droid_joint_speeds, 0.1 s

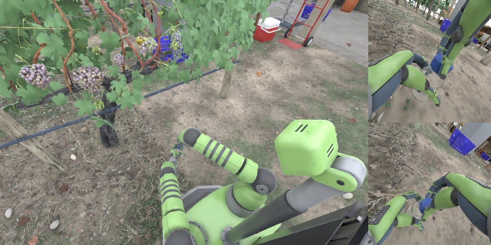R joints -27 90 -45 89 -5 -17 50, 696 -209 141, 0 0 -100, 95 -30 0, 44, tips 13 12 147, 24 70 144, 7 72 144. L joints -13 117 -4 43 154 34 -117, 690 -217 60, 11 -81 -57, -99 -13 -1, 76, tips 14 5 145, 23 -84 145, 6 -88 145. Torso joints 27. Camera 29 299 1438, 51 -40 -76, -56 -83 6

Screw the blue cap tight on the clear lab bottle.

[0.00, 0.00, 0.00, 0.00, 0.00, 0.00, 0.00, 0.73, -0.018, -0.057, -0.006, 0.005, 0.040, 0.010, 0.004, 0.031, 0.006, 0.00, 0.00, 0.00, 0.00, 0.00, 0.00, 0.00, 0.37, -0.014, 0.051, 0.000, 0.005, -0.052, 0.005, 0.000, -0.031, 0.005, 0.000]
